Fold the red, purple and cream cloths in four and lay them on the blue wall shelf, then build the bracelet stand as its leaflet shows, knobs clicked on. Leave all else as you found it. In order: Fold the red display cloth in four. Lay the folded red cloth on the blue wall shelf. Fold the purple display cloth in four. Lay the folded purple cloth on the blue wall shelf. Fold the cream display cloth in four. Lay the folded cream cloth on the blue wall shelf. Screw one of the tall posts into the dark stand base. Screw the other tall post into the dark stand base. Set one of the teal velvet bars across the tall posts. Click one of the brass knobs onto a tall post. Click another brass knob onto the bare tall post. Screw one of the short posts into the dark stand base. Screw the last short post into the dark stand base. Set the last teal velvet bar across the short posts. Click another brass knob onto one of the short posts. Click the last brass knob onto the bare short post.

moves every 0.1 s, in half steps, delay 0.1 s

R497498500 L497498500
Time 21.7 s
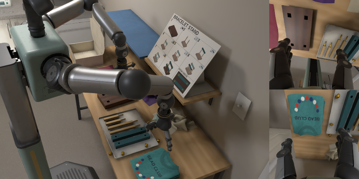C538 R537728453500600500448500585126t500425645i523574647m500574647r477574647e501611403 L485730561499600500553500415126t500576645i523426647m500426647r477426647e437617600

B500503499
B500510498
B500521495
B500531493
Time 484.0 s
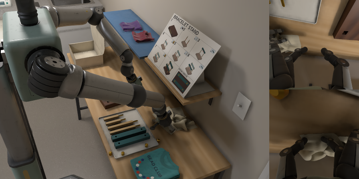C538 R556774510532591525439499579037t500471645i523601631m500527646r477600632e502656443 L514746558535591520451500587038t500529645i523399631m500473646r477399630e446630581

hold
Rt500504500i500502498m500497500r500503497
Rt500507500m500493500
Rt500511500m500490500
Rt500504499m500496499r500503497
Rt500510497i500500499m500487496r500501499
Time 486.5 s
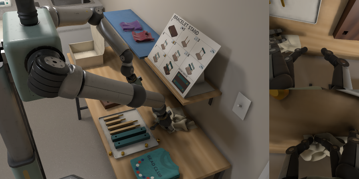C538 R556774510532591525439500579002t500489644i523596635m500509645r477593637e502656444 L514746558535591520451500587038t500529645i523399631m500473646r477399630e446630581

R497494497t500513494m500481490r500493504
Rt500511495i500493504m500484492r500493504
R497494497t500506498i500493504m500491496r500494504
R497494497t500504498i500493504m500493497r500495503
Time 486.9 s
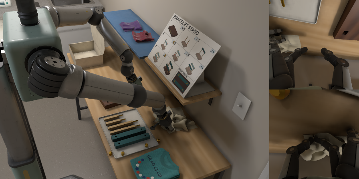C538 R556774510532591525439500579000t500490643i523590638m500507645r477587640e503656443 L514746558535591520451500587038t500529645i523399631m500473646r477399630e446630581

Ri500493504r500494503
Ri500493504r500494503
Ri500493503
Ri500494503
Rt500506498m500490496
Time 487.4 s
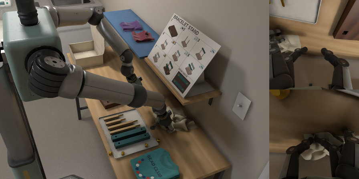C538 R556773510532591526439499579000t500490643i523582643m500508645r477579645e503655443 L514746558535591520451500587038t500529645i523399631m500473646r477399630e446630581

Rt500508497m500488495
Rt500510496m500486493
Rt500511495m500484492
Rt500513494m500481490
Rm500480490
Rr500499500
R498494496500500500500t500513494 L500500500
R500488494503500500500 L501502499499500499500
R503482491507498501500m500480489 L504506498
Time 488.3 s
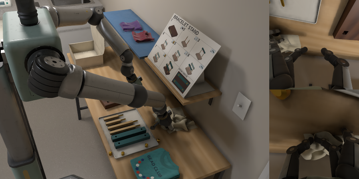C538 R556772509531591526439498579000t500490644i523580644m500507645r477577645e504655442 L515746558536591520451500587038t500529645i523399631m500473646r477399630e446630581

R502476489510496501500t500509496i500498501m500487493 L507508498497502497500
R504472484514494502500t500505498m500492497 L511512497496502496500
R502474480516494504500 L511516497497502497500
R505474477517496505500t500506498m500491496 L514520494
